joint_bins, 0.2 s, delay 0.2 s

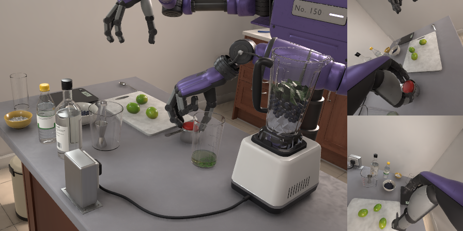R joints 75 57 -50 109 57 -89 65, 819 -441 305, 12 20 -97, 94 -34 4, 127, tips 26 0 218, 37 134 219, 7 172 219, -22 173 213, -49 173 184. L joints 79 20 -79 86 69 -59 14, 825 -40 77, 1 0 -100, -62 79 0, 56, tips 26 -40 218, 42 -122 219, 11 -122 219, -17 -74 98, -39 -74 89. Torso joints 513. Camera 1731 846 682, -61 -67 -42, -76 65 8

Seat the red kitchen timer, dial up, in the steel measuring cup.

129 128 128 128 128 128 128 163 128 134 128 128 128 128 128 123 128 128 121 128 128 126 129 136 128 128 129 135 124 129 102 128 128 128 128 128 128 128 127 128 128 129 134 129 130 132 127
